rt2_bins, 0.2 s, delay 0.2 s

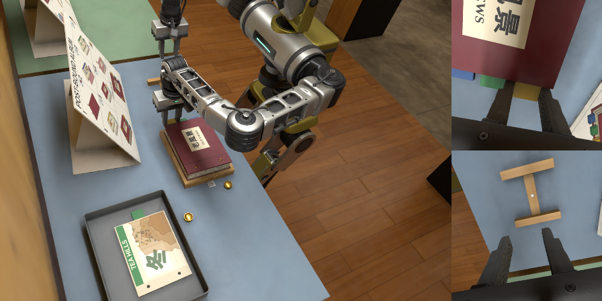R 308 -240 141, 0 0 -100, 100 -6 0, 39. L 394 -16 59, 0 0 -100, 100 -6 0, 31. Base. Camera 759 708 906, -42 -49 -76, -86 49 16

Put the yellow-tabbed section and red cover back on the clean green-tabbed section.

0 128 128 128 128 128 128 164 128 129 127 127 128 128 148 128 128 128
